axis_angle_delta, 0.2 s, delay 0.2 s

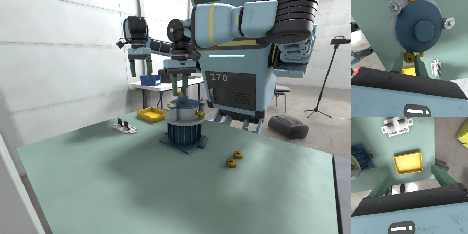R 429 -296 222, 0 0 -100, 0 -100 0, 110. L 440 -50 176, 0 -1 -100, 88 -47 0, 28. Base. Camera 915 335 311, -71 -61 -36, -65 76 -1

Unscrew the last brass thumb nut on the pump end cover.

right position: 0.0 0.0 0.0
left position: -0.1 0.0 0.0; rotation: -0.01 0.01 -1.00 5.5; gripper: 4.3
base: 0.0 0.0 0.0
